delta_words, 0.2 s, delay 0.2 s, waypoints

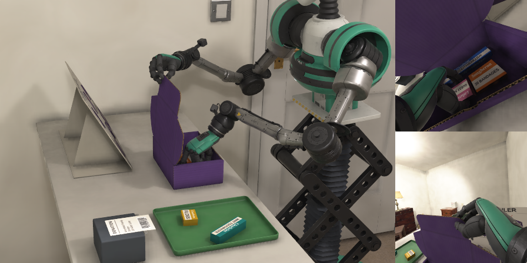R -102 612 1946, -4 45 -89, -78 -57 -25, 0, tips 19 41 123, 26 55 126, 3 48 124, -10 40 58, -21 40 53. L 11 883 1850, -1 100 0, 95 1 32, 41, tips 15 -17 124, 24 -73 125, 6 -74 124, -10 -43 56, -22 -42 51. Base. Camera 900, 1 38 93, 100 -2 0

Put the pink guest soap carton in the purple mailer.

R right 4 down 20 away 2 tipnear 6 tipleft 18t494522490i493481491m502490494r500501498l500501498 L down 5 near 1 tipaway 0 close 14t503485498i499505499m500505499r500500500l500500500 B500499500
